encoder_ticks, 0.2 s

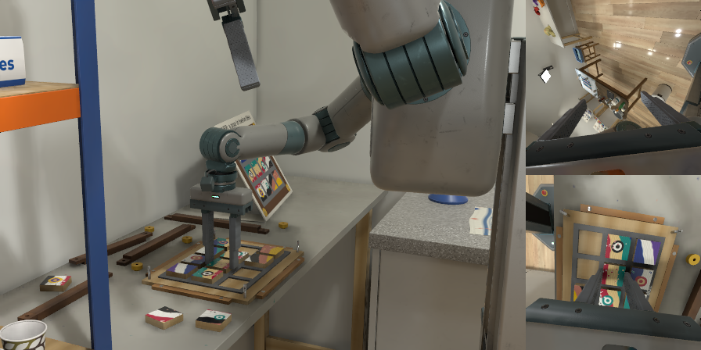R joints 42 49 -64 117 58 -93 160, 477 -262 30, 0 0 -100, 99 -15 0, 49. L joints 157 16 -134 132 150 -99 75, 273 261 519, -41 65 -64, -1 -70 -71, 128. Torso joints 874. Base. Camera 35 999 539, 26 -94 -23, -96 -27 1
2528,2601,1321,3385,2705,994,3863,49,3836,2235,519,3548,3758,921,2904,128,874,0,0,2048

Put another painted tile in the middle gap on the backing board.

2528,2601,1321,3384,2707,994,3862,39,3835,2235,519,3547,3758,921,2903,128,874,0,0,2048
